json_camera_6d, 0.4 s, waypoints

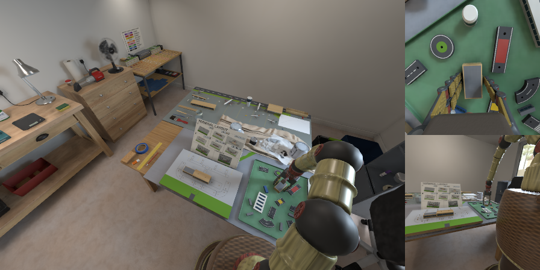R 563 366 1035, 0 68 74, 59 59 -54, 59. Base. Camera 1052, 0 -68 -73
{"arm": {"position": [0.563, 0.366, 1.035], "rotation": [0.805, -0.436, 0.402, 0.594, 0.592, -0.545], "gripper": 0.059}, "base": [0.000, 0.000, 0.000]}

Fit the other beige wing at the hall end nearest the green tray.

{"arm": {"position": [0.563, 0.366, 1.035], "rotation": [0.805, -0.435, 0.404, 0.594, 0.592, -0.545], "gripper": 0.036}, "base": [0.000, 0.000, 0.000]}
